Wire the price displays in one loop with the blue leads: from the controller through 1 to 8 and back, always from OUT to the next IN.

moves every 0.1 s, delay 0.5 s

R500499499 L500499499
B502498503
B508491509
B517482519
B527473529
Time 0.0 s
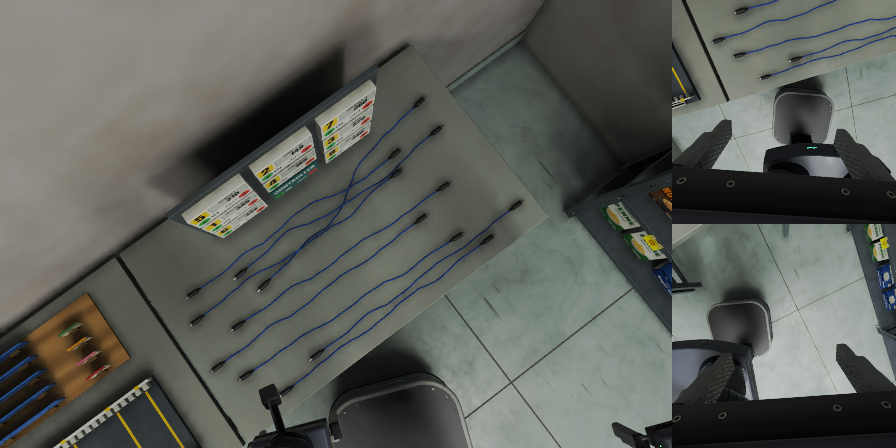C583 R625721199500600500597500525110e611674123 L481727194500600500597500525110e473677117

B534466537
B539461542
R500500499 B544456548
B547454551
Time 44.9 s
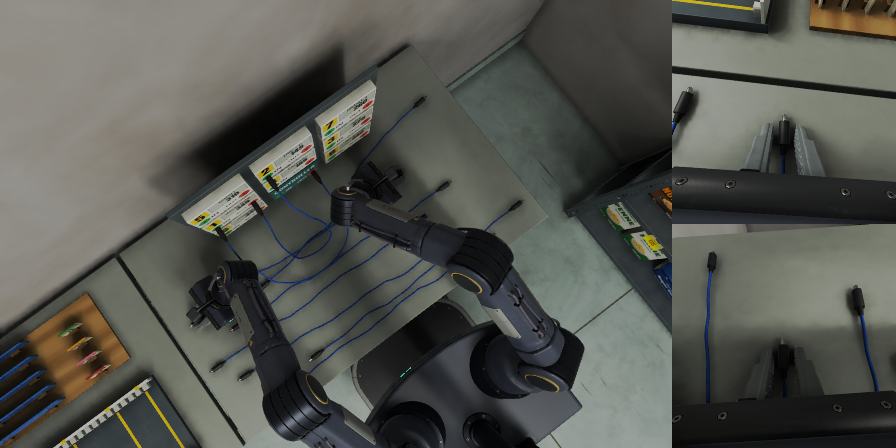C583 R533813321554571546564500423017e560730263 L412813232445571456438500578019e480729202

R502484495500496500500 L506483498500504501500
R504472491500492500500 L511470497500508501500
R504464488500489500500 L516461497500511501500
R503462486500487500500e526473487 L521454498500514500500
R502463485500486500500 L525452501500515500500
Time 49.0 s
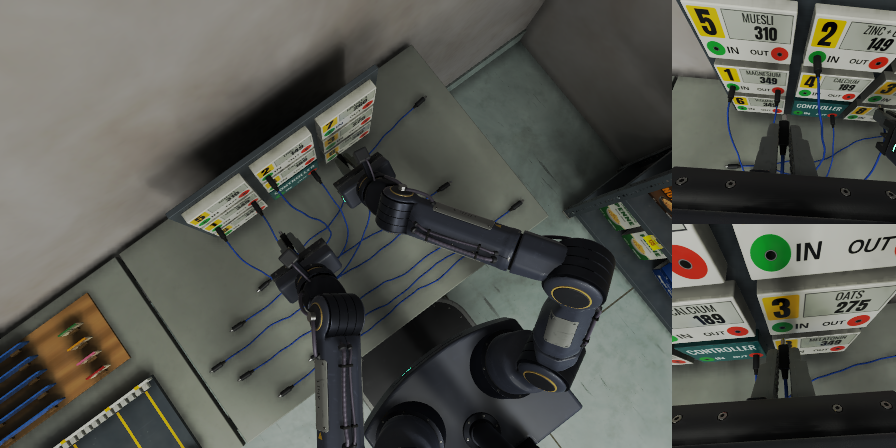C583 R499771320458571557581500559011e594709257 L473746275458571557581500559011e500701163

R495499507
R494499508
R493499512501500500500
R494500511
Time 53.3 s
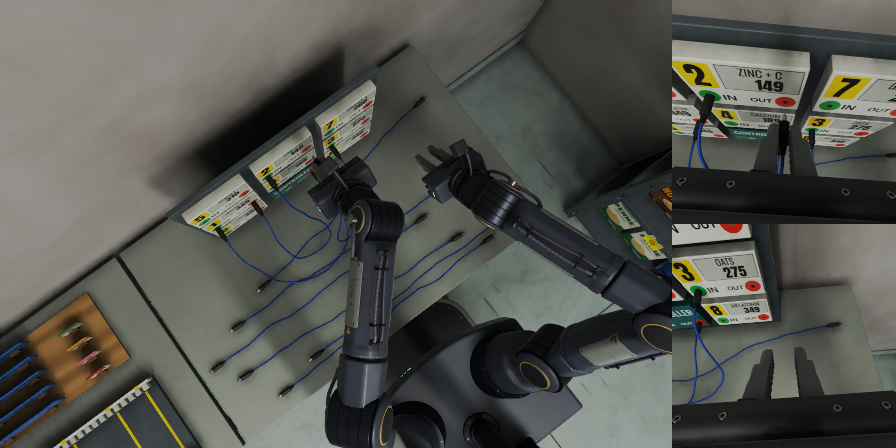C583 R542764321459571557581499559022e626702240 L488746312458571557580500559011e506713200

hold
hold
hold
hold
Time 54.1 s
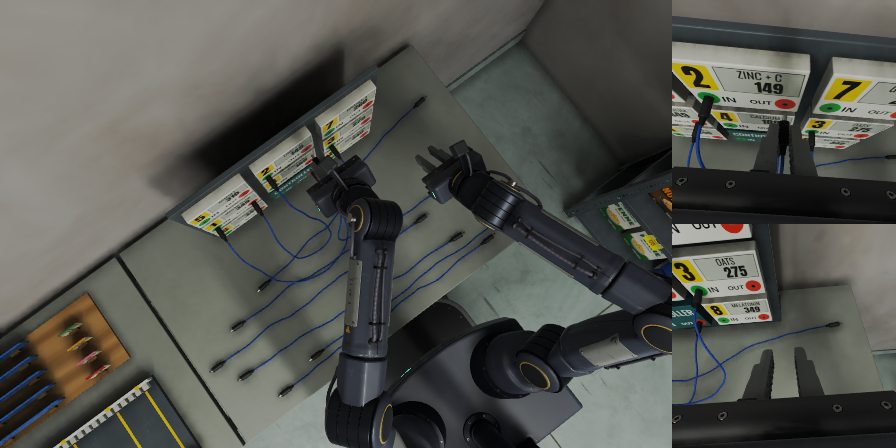C583 R542764321459571557581499559022e626702240 L488746312458571557580500559011e506713201

L500499499
L498503502
L495506506
L493505507
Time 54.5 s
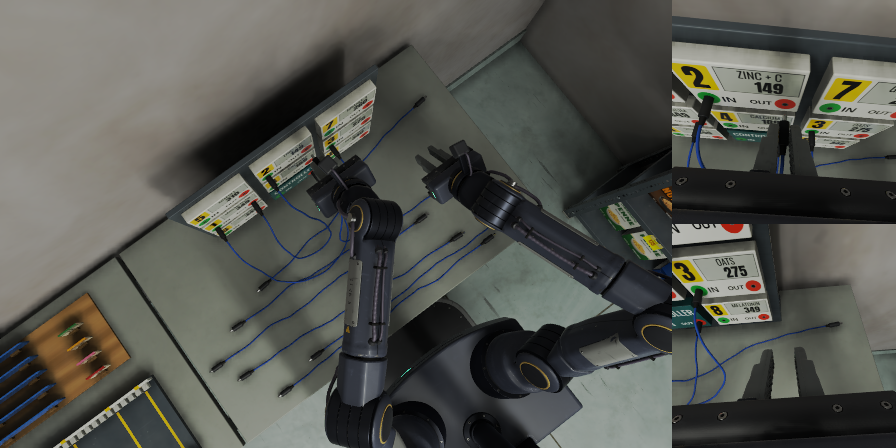C583 R542764321459571557581499559022e626702240 L488746312458571557580500559011e506713201

L494501506
L495500505
L495499506
L493499508
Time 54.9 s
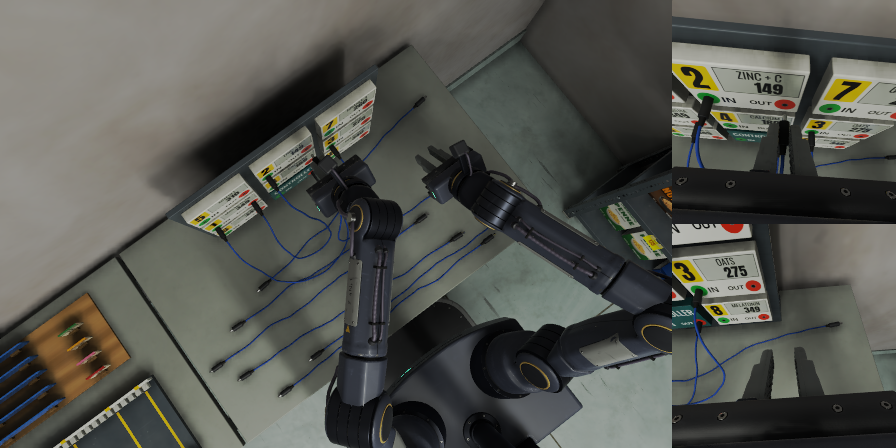C583 R542764321459571557581499559022e626702240 L488747312458571557580500559011e506713201

R499500499 L492499510
L493499508
L495499506
hold
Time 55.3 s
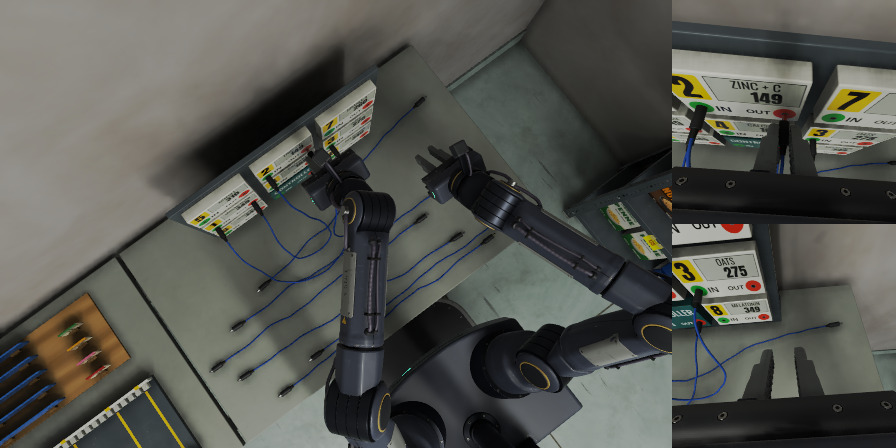C583 R542764321459571557581499559022e626702240 L485748316458571557580500559011e506716204

hold
L498499501501500500500
L501499497
L502499496500500500500
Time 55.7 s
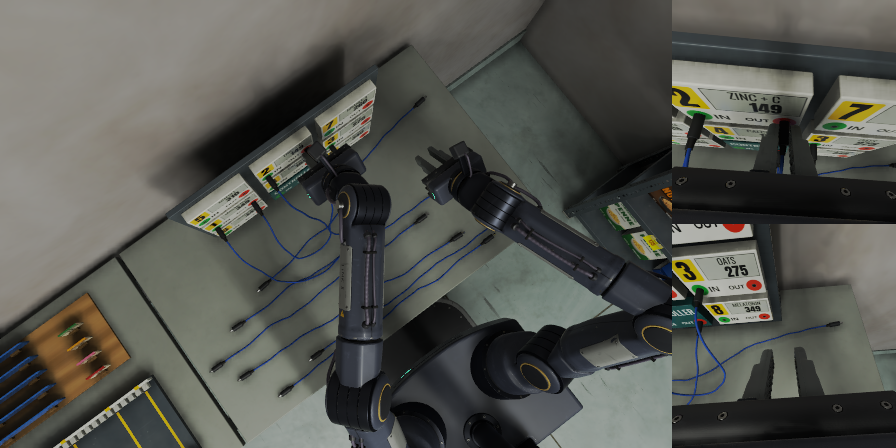C583 R542764320459571557581499559022e625702240 L484748317458572556580501560011e506719208

hold
hold
L502499497500500500511
hold
hold
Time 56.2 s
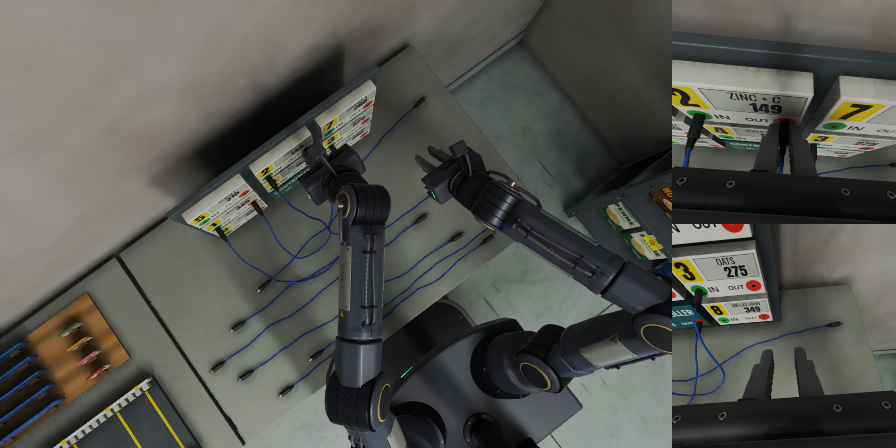C583 R542764321459571557581499559022e625702241 L484748317458572556580500560011e506718207

hold
hold
R500499499
L500498498
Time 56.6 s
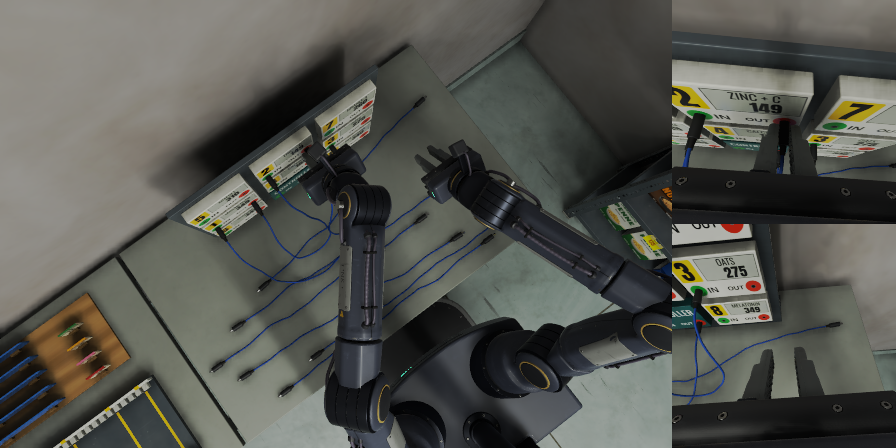C583 R542764321459571557581499559022e626702240 L484748317458572556580500560011e506718207

L503495494
R500499499500501500503 L507490488501500500515
R502498499501503501500 L513485475501498501500
R503499501501505501500 L515485463501495501500
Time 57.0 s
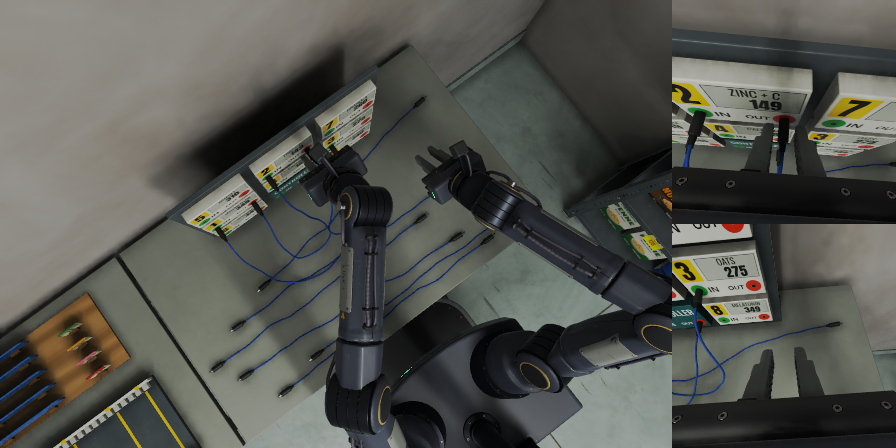C583 R542764321459571557581499559022e626702240 L484748317458572556580500560022e506717206

R506499503500510500500 L514492454501491500500
R507501506500515500500 L510502449500487500500
R508503511500518500500 L501512450500485500500
R509507515500519500500 L492518455500483500500
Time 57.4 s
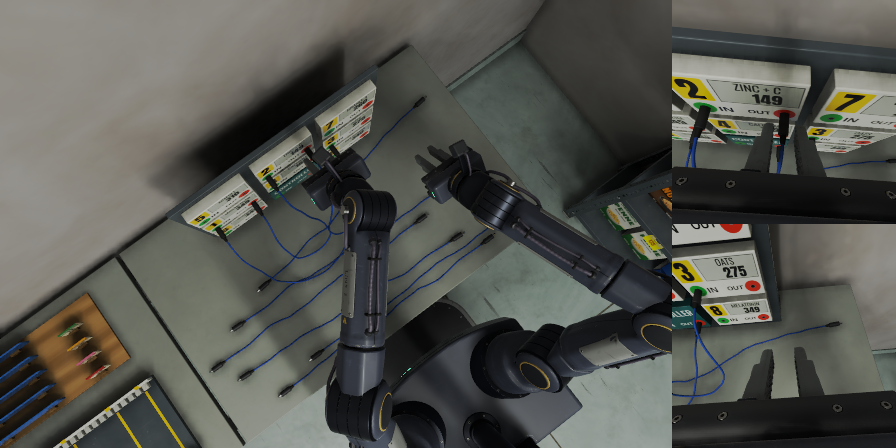C583 R542764321459571557581500558022e626702240 L486746314458571556580500560023e506716204

R508510519500519500500 L482523462499483500500
R508512521500519500500 L477525467499483499500
R507512522500519500500 L472527471500483499500
R507513523501520500500 L469529472500483500500
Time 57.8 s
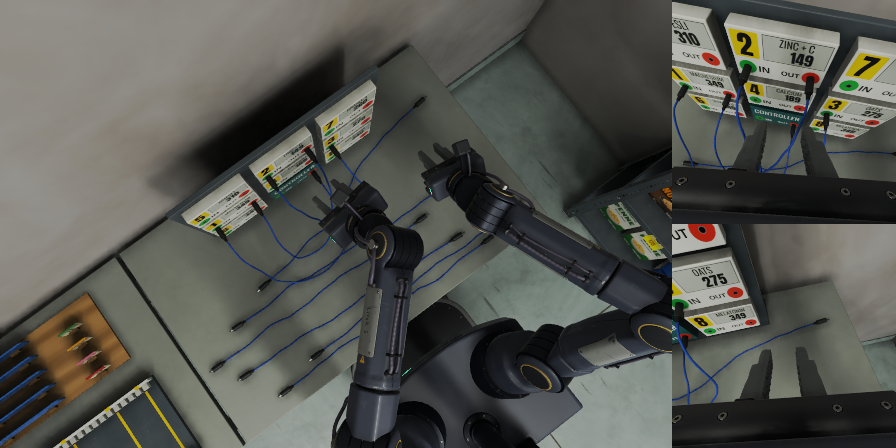C583 R544765323469570564590500544025e624702241 L492744295450570550571500571037e509706190

R507514524501520500500 L468530473499483500500e493503503
R507515524500519500500 L468530473500482500500e492504505
R507515524500519500500 L469529475500483500500
R507515524500519500500 L469529474500483500500
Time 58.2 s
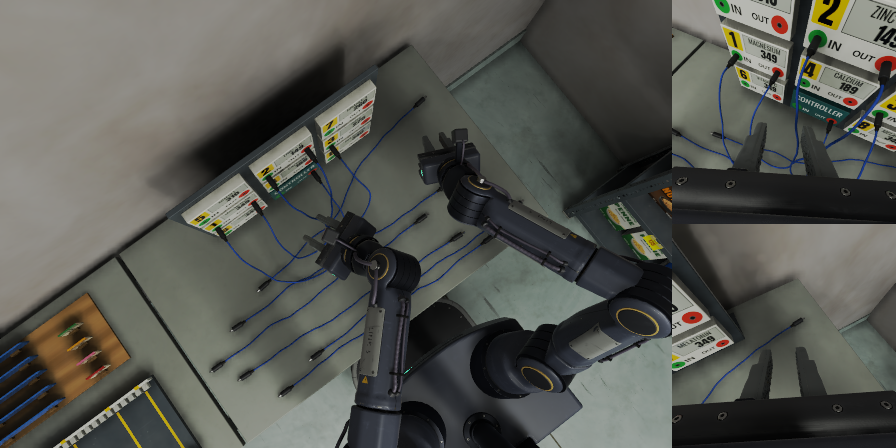C583 R548769332488571569598500518025e617703247 L484754279439571536551500586037e509703181

R506516525500519500500 L468531474500483500500
R504518526500519500500 L470533476500483500500
R500526528501519500500 L474539479500484500500
R495533529501517500500 L479543483500485500500
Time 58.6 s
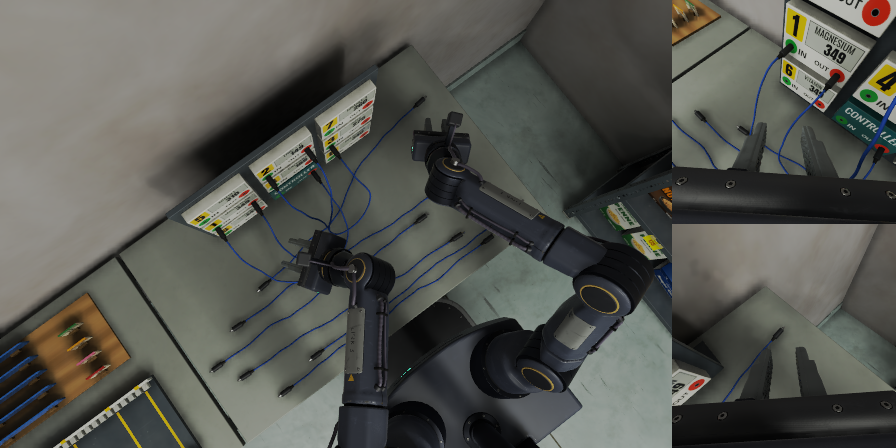C583 R551775343508571570599500489025e606706255 L470767268432571520528500596037e507703181

R491536527501513500500e468540529 L486542488500488500500
R489535523500509500500 L493538494500492500500
R490527516500505500500 L498528497500495500500
R493518510500503500500 L500519499500497500500
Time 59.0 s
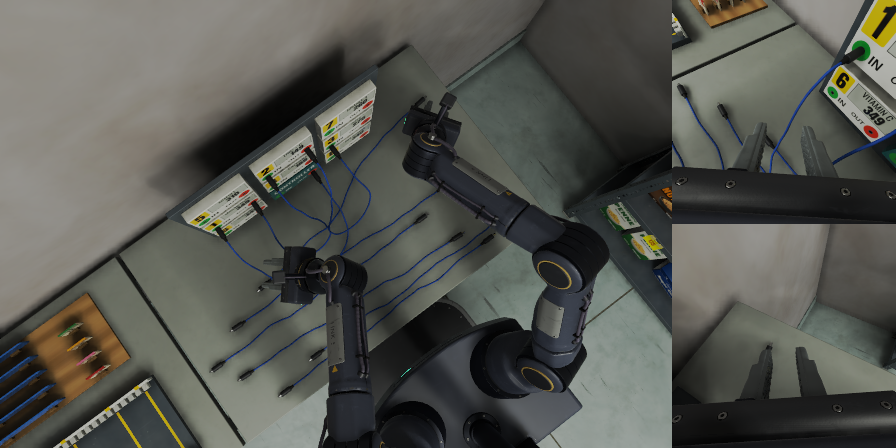C583 R552783354527571565592500462025e593714264 L457781258430571502503500600037e504705185

R496507504 L500509499
hold
R500499499
hold
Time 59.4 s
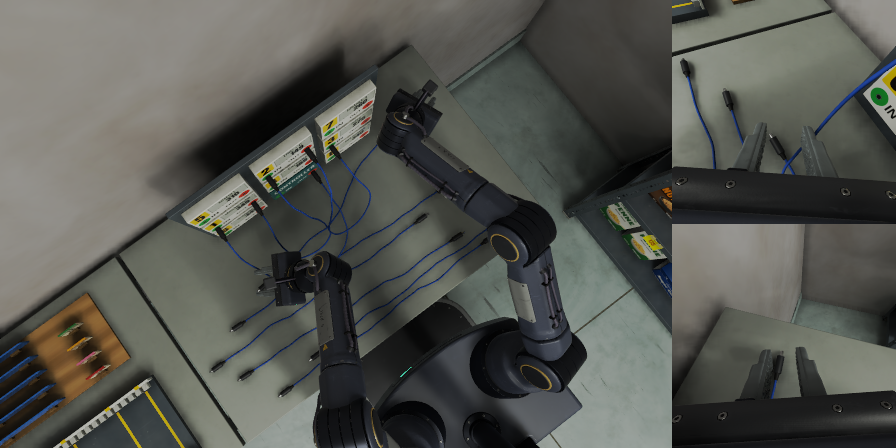C583 R549798365538571559584500446025e579729275 L452798255430571491488500599037e502710195

R501500499 L501500499
R502507500501501500500 L500507498
R503514500 L500515496
R502520500 L499520496
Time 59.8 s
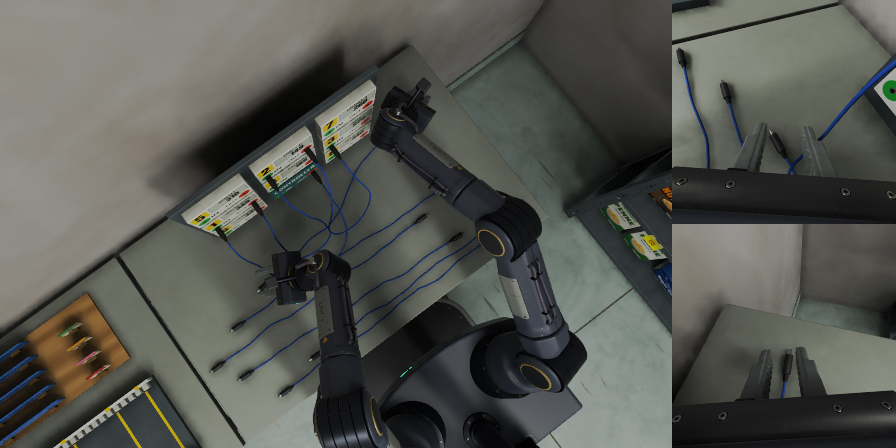C583 R547802367540571559583500444025e575735278 L451802255430571490486500599037e502713198

R501519500 L499520497
R501517500 L500518498
R501514499 L501513499
R501507499 L501507499
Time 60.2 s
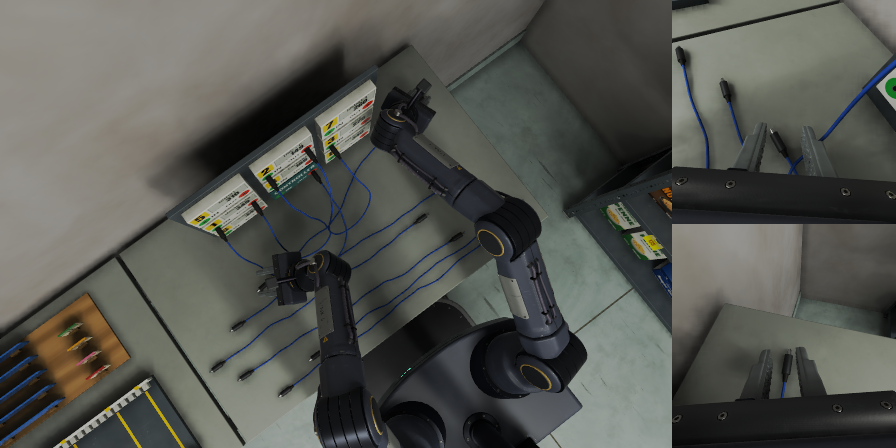C583 R547804367540570559583500444025e575736278 L452804254430571490486500599037e502713199

hold
R500499499
R500499499500500501475 L500499499500500500463
hold
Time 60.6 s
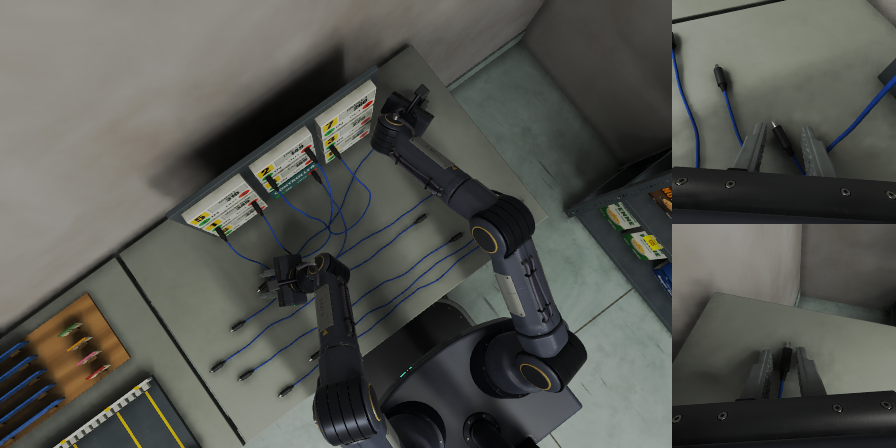C583 R548812368540570559583500444025e573739279 L451812253430571490486500599037e502716203

hold
hold
hold
hold
hold
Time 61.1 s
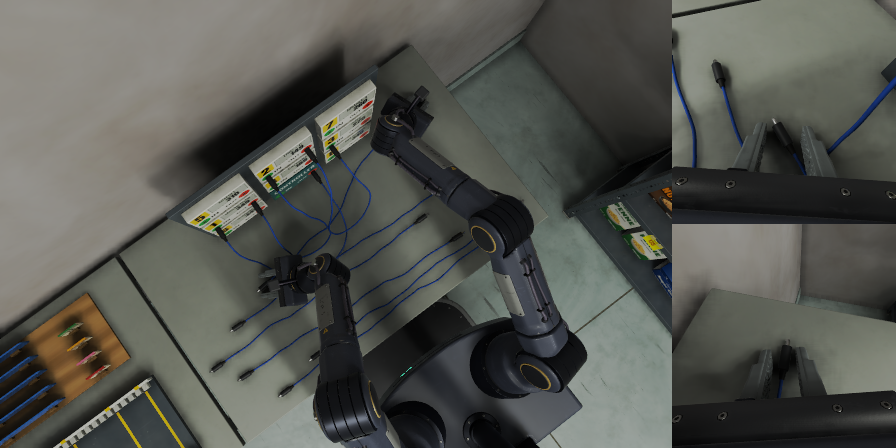C583 R548813368540570559583501444025e573740280 L451813253430571490486500599037e502717204

hold
R501499499
hold
hold
